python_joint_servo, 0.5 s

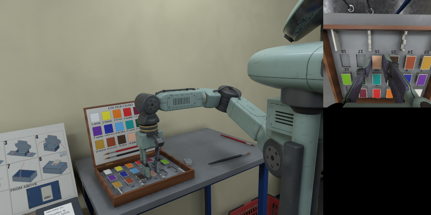R joints 15 107 -79 113 109 -93 92, 542 303 38, 0 0 -100, -12 99 0, 30. Torso joints 575. Base. Camera -176 548 422, 90 -38 -20, -40 -92 -6
arm.servo_j([0.270, 1.861, -1.386, 1.964, 1.908, -1.620, 1.608])
arm.gripper.move(0.030)
torso.move(0.575)
base.move(0.000, 0.000, 0.000)

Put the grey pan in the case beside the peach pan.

arm.servo_j([0.362, 1.911, -1.311, 1.967, 1.985, -1.663, 1.612])
